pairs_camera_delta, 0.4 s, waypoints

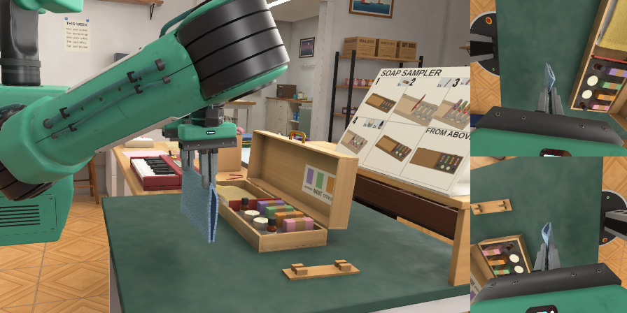R -54 53 854, 2 98 20, -94 9 -34, 4. L -116 22 1007, 1 98 18, 94 -7 34, 4. Base. Camera 379, 5 -98 -17

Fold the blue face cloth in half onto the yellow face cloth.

R: position x=-13 y=-20 z=+78 rotation rx=+0.9 ry=+0.4 rz=-1.9 grip=-2 | L: position x=-12 y=-19 z=+78 rotation rx=+1.2 ry=-0.1 rz=-1.3 grip=-2 | base forward=+0 left=+0 turn_left=+0.0
